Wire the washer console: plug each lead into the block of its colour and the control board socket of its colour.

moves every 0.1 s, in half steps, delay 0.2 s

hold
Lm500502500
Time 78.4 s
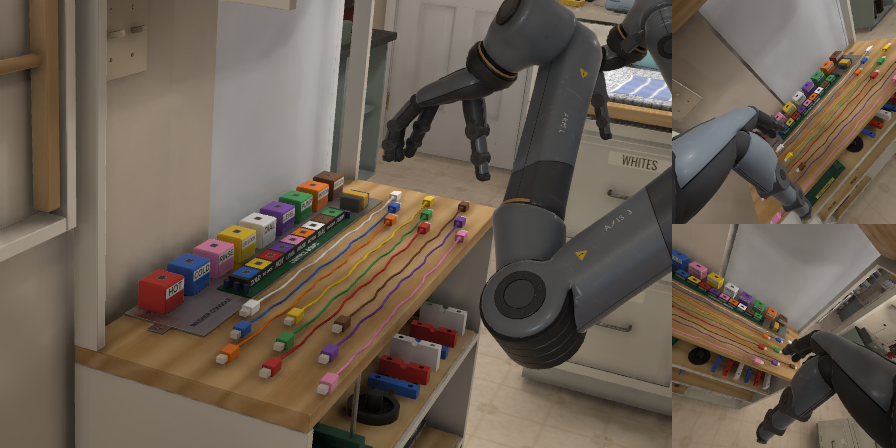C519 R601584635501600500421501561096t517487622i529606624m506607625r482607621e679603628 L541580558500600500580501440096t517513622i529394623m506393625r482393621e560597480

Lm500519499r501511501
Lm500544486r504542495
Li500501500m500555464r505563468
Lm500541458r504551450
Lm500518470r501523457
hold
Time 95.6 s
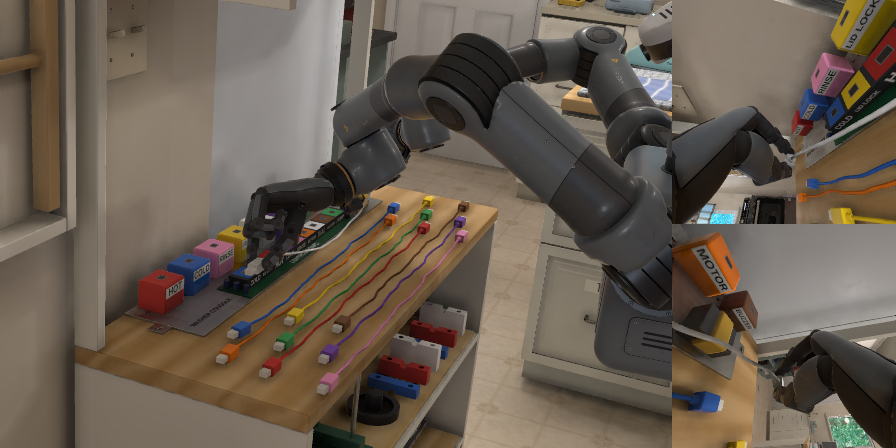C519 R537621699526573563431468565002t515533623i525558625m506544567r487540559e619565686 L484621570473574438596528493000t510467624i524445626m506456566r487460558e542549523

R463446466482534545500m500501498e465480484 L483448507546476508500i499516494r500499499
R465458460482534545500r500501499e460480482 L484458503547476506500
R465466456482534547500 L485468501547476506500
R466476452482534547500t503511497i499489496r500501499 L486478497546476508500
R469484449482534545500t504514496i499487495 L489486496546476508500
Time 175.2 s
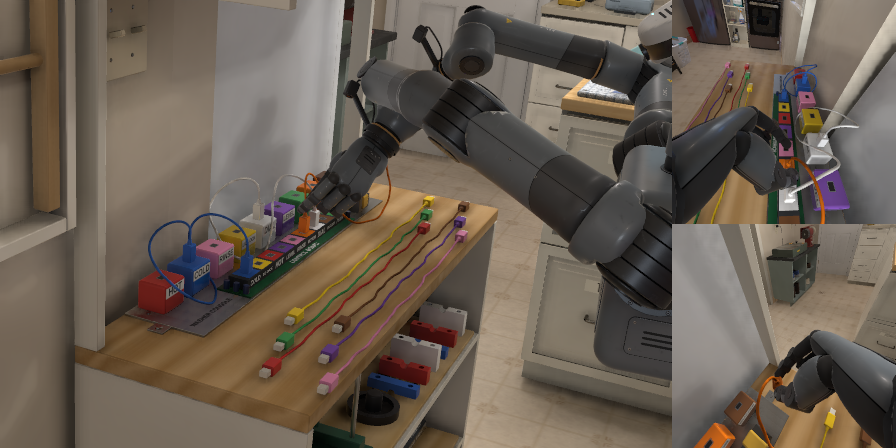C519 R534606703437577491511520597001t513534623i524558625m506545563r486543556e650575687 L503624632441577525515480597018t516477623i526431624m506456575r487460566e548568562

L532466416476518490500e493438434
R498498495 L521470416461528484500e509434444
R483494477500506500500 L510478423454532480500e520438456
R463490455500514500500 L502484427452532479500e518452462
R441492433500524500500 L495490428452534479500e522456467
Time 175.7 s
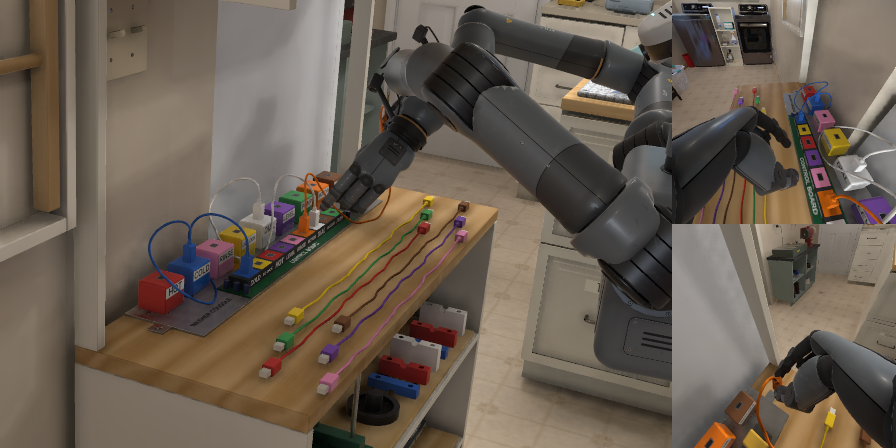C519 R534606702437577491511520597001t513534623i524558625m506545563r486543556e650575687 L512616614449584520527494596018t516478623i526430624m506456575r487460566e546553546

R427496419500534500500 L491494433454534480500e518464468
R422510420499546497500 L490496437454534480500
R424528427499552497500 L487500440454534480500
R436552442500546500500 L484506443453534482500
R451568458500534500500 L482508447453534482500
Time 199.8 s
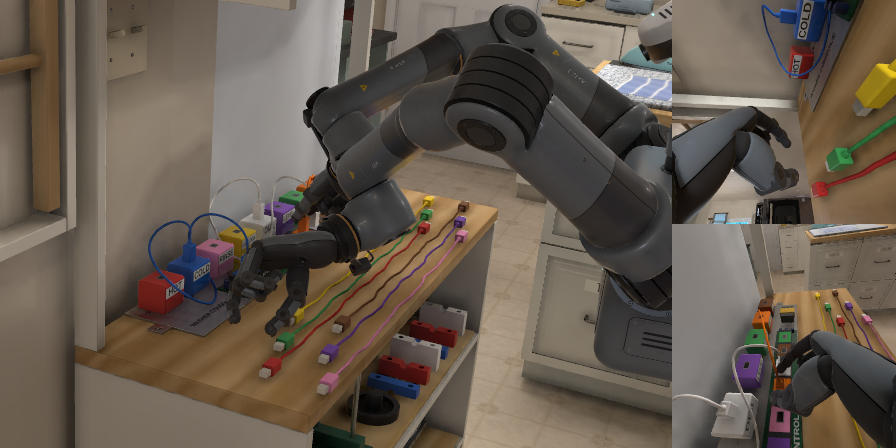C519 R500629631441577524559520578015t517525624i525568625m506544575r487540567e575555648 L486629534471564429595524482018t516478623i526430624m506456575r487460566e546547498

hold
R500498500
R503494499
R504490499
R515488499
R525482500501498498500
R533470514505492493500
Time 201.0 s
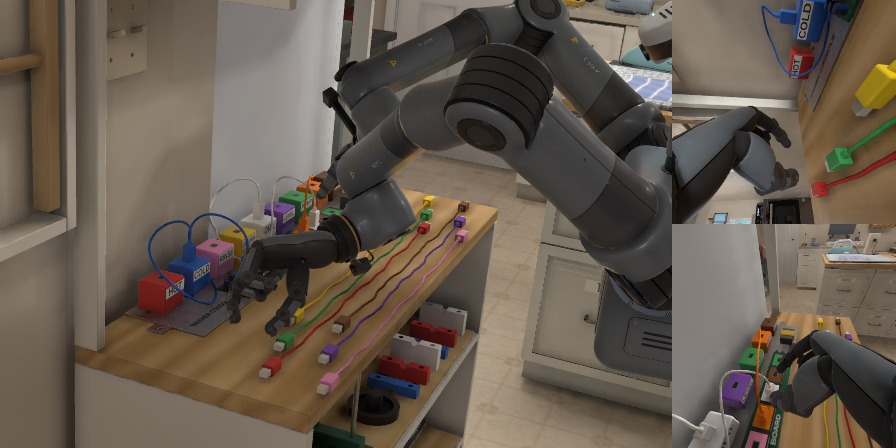C519 R509619638448583520545506589015t517524624i525568625m506544575r487540567e584549655 L486629534471564429595524482018t516478623i526430624m506456575r487460566e546547498

R496474547527450461500e533482514
R493478544527450461500
R490484541527450461500
R488490540527450461500
R485494537527450461500
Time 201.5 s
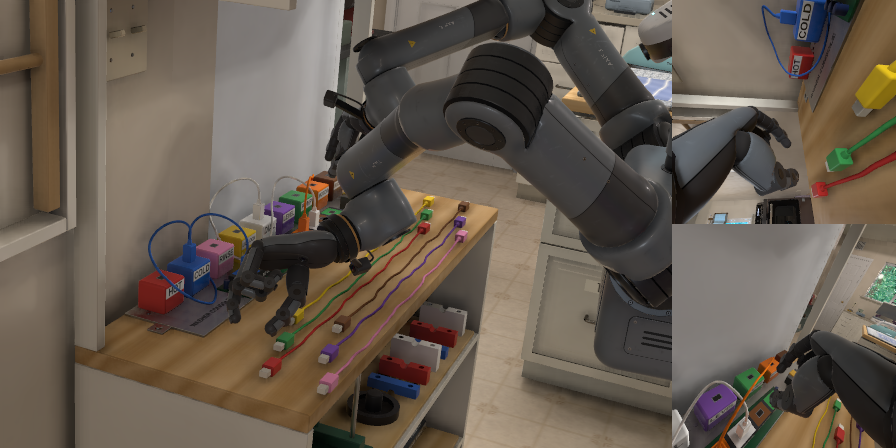C519 R509612652472593523490473596015t517524624i525568625m506544575r487540567e595544661 L486629534471564429595524482018t516478623i526430624m506456575r487460566e546546498

R484496535527450461500
R485500531526450462500
R486506529526450462500
R484514526527450461500
R483520526527450461500
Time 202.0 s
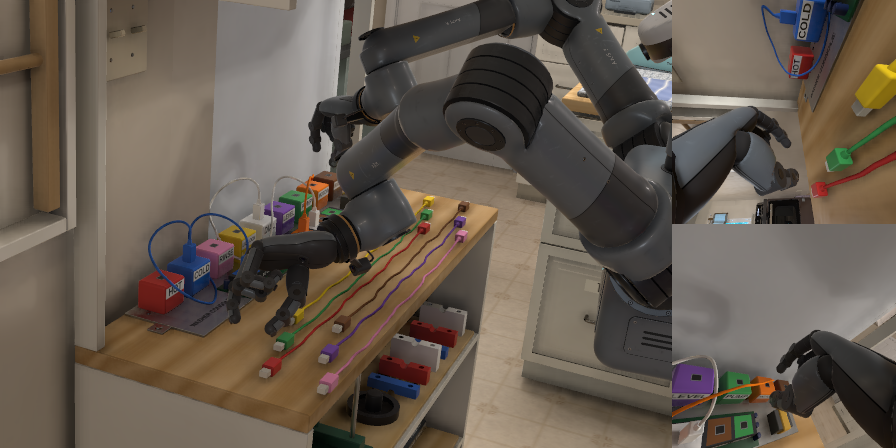C519 R505611661492592538438465570015t517524624i525568625m506544575r487540567e599544665 L486629534471564429595524482018t516478623i526430624m506456575r487460566e546546498

R484526522526448462500
R485532518523452464500
R488546515517466474500
R492558512510480484500e485526514
R495552507e485526514
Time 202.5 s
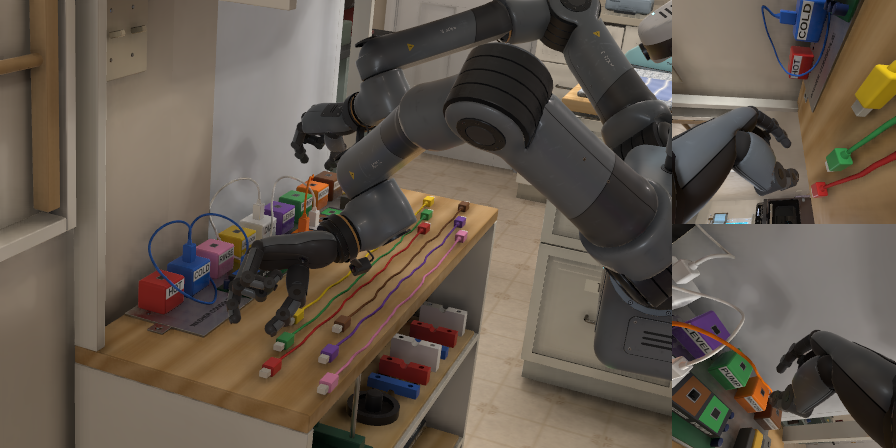C519 R502618667500584555408479532015t517524624i525568625m506544575r487540567e600546667 L486629534471564429595524482018t516478623i526430624m506456575r487460566e546546498

R499538504
R500520500
hold
hold
hold
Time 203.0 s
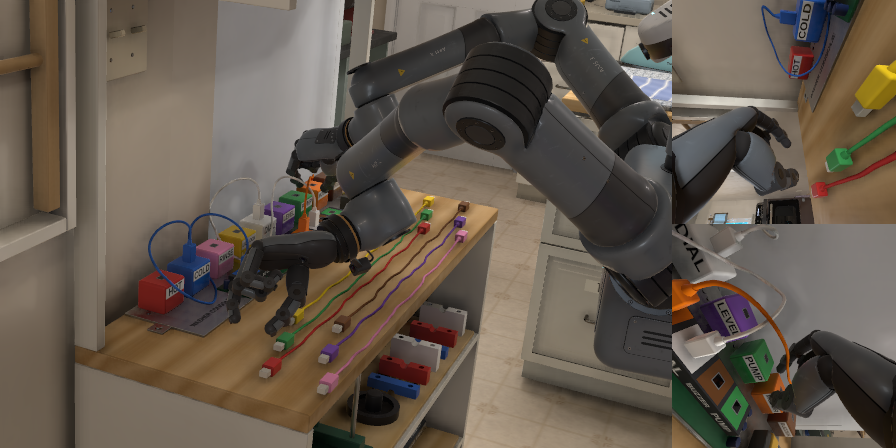C519 R501628669500582557405482526015t517524624i525568625m506544575r487540567e596551669 L486629534471564429595524482018t516478623i526430624m506456575r487460566e546546498

Rt500504500i500498500
Rt500506500i500496500
Rt500506500
Rt500505500i500496500
Rt500505500i500496500
Rt500504500i500496500
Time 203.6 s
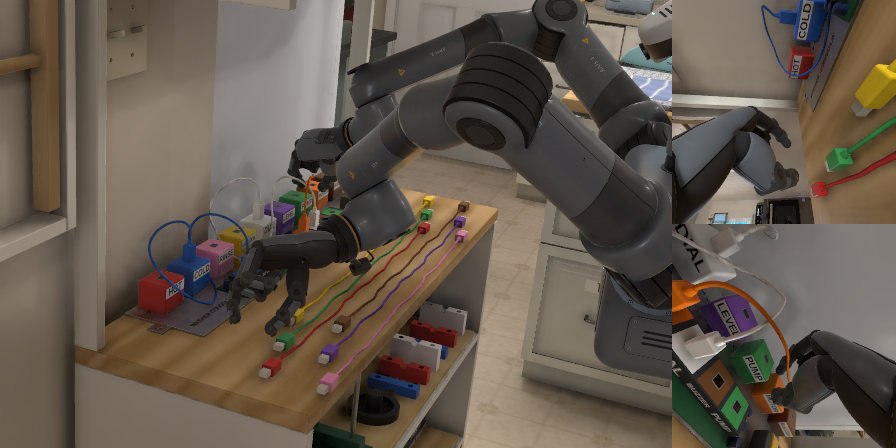C519 R501628669500582557405482526007t517530624i525565625m506544575r487540567e596551669 L486629534471564429595524482018t516478623i526430624m506456575r487460566e546546498

Rt500505500i500496500
Rt500505500i500496500
Rt500505500i500496500
Rt500505500i500495500
Rt500505500i500495500
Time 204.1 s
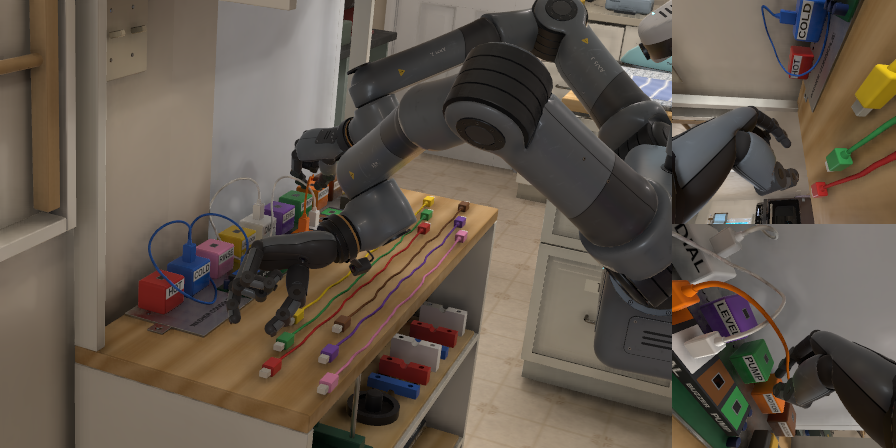C519 R501628669500582557405482526000t517537624i525559625m506544575r487540567e596551669 L486629534471564429595524482018t516478623i526430624m506456575r487460566e546546498

Rt500503500i500495500
hold
Rt501506498i500494498m500500499r500500499
Rt501511496i499490496m500500497r500500497
Rt501511496i499490496
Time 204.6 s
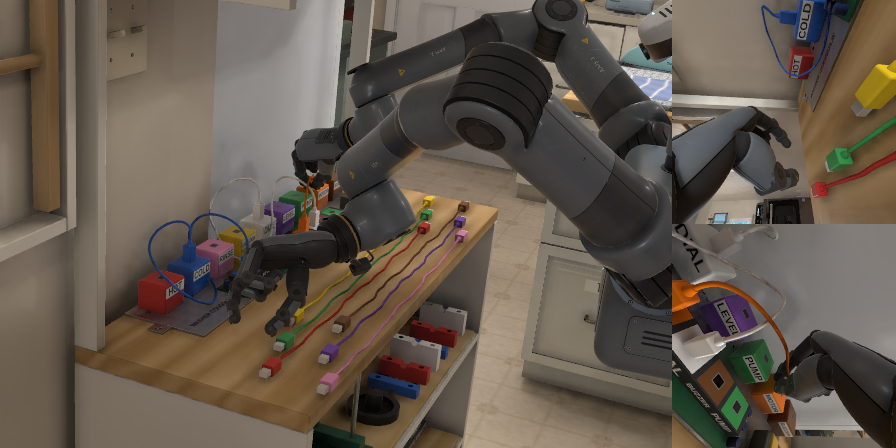C519 R501628669500582557405482526000t517542624i524552625m506544574r487540566e596551669 L486629534471564429595524482018t516478623i526430624m506456575r487460566e546546498

Rt501504499i500496499m500500497r500500497
R500496500m500500497r500500497
R501484504504498499500t501503499i500497499m500500497r500500497
R500468511506498500500t501503499r500501498
R503458522510496501500t501507498i499494498r500501500
R503454535513496500500t502514496i499488495m500500499r500501500
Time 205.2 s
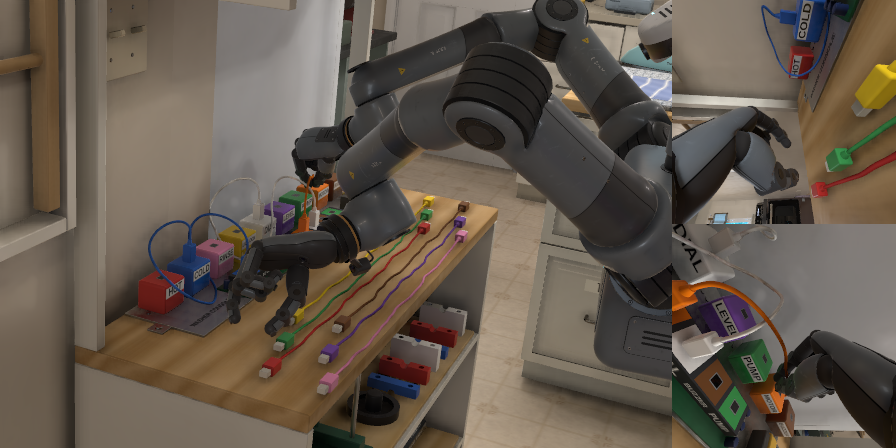C519 R501626670500581559405482525000t516542624i524553625m506544569r487540561e597550669 L486629534471564429595524482018t516478623i526430624m506456575r487460566e546546498

R502456547515496499500t503517494i499485493m500500498r500501498
R502458554513496500500i499485493m500500497
R502462560511498500500m500500497r500501497e532512524
R505464565508500501500m500500497e531518526
R505468570508500501500m500501498r500501498
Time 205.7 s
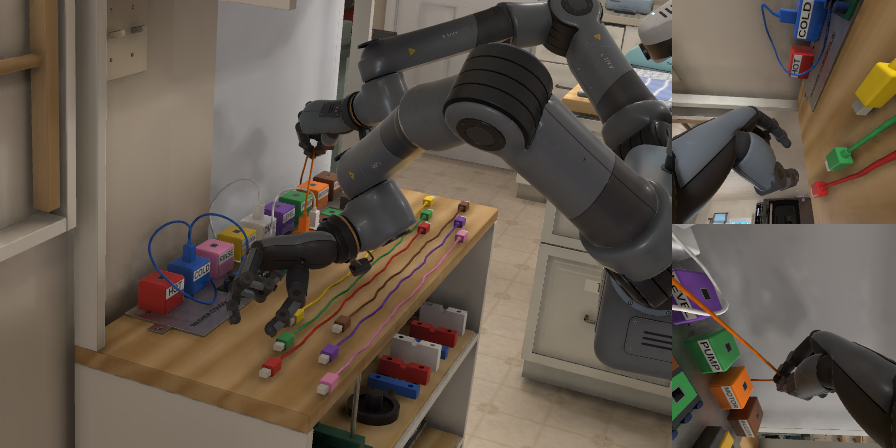C519 R501614679497574567404479519000t514545623i524550624m506544567r487542559e604550672 L486629534471564429595524482018t516478623i526430624m506456575r487460566e546546498

R503468565m500501498
R505474559 L501498504
R506482551t505515494
R505490535
hold
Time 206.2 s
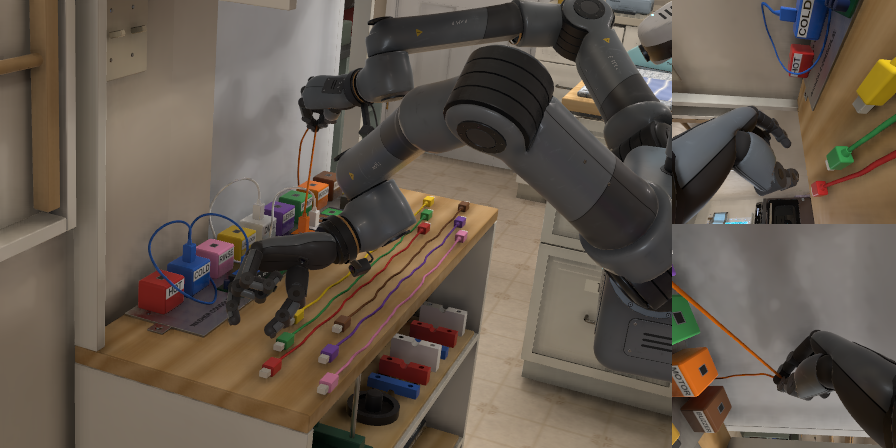C519 R501606692496571570404478516000t513545623i524549624m506545564r486543557e610552676 L486629534471564429595524482018t516478623i526430624m506456575r487460566e546547498

hold
R500498511 L503500499
L502500501
hold
hold
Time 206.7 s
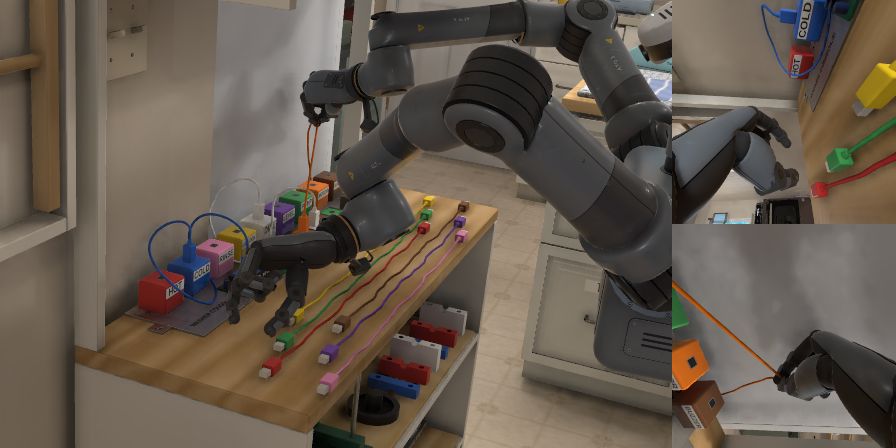C519 R501605694496571570404478517000t513546623i524549624m506545564r486543557e610552676 L486629534471564429595524482018t516478623i526430624m506456575r487460566e546547498

hold
hold
hold
hold
hold
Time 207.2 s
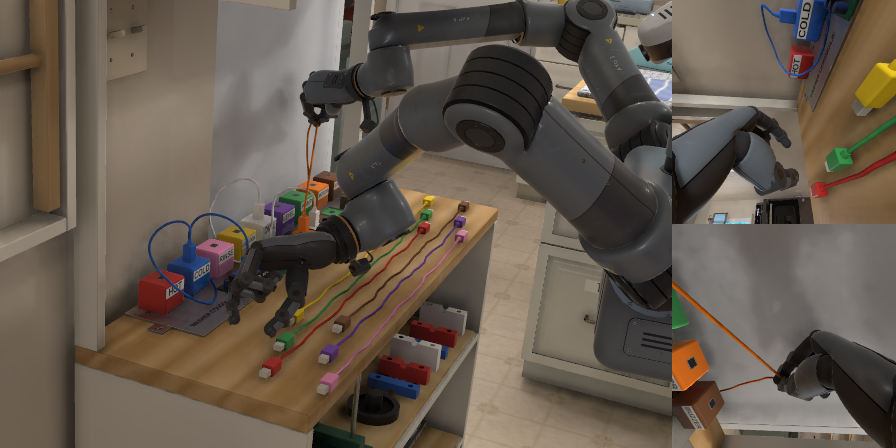C519 R501606694496571570404478517000t513546623i524549624m506545564r486543557e610552676 L486629534471564429595524482018t516478623i526430624m506456575r487460566e546547498

hold
hold
hold
hold
R504498514
